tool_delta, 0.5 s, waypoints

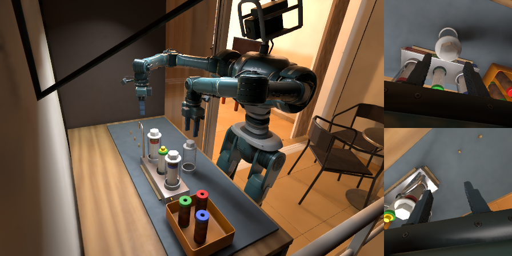R -212 422 1019, 1 100 0, -13 1 99, 56. L 27 448 878, 0 100 0, 53 0 -85, 56. Base. Camera 671, 3 44 90, 100 -7 0

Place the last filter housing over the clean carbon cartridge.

R501501500500500494500 L500500557501501500500 B500500500
